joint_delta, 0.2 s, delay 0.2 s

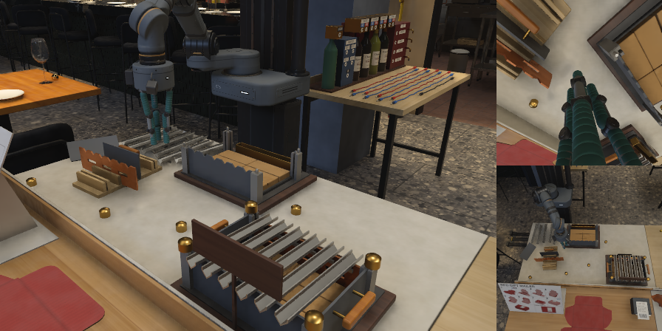R joints 20 -53 42 73 -22 76 98, 582 186 146, 0 0 -100, -100 -6 0, 23. Torso joints 722. Base. Camera 1200 1071 544, -67 -61 -41, -67 74 0

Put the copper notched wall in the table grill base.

R519603533444491528354500 B500500500
